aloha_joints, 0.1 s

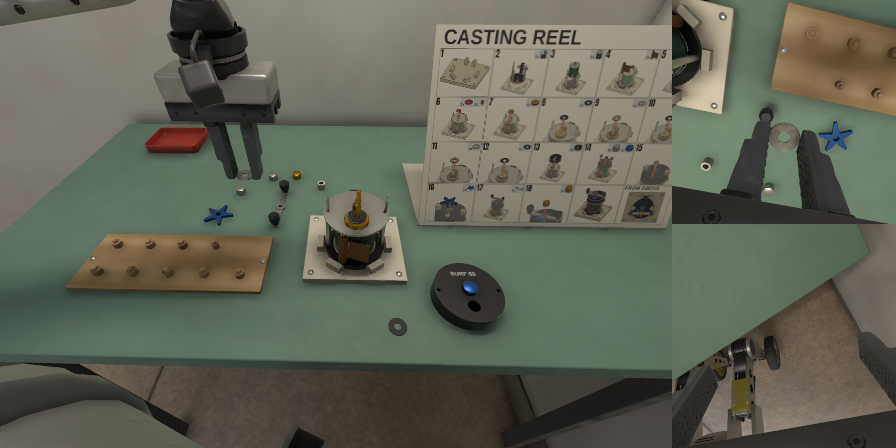R joints 130 64 -103 95 -71 112 -148, 400 -357 1075, 0 0 -100, 0 -100 0, 110. L joints 123 63 -105 118 110 -97 74, 362 259 991, 0 1 -100, -34 94 1, 23. Torso joints 329. Base. Head 22 45. Camera 115 30 1204, 65 26 -71, 37 -93 0
[2.153, 1.098, -1.832, 2.063, 1.918, -1.685, 1.296, 0.21, 2.263, 1.124, -1.793, 1.655, -1.235, 1.946, -2.579, 1.00, 0.329, 0.000, 0.000, 0.000, 0.379, 0.790]

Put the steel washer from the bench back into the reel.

[2.153, 0.922, -1.796, 2.029, 1.989, -1.640, 1.430, 0.11, 2.263, 1.124, -1.793, 1.654, -1.234, 1.947, -2.580, 1.00, 0.328, 0.000, 0.000, 0.000, 0.379, 0.790]
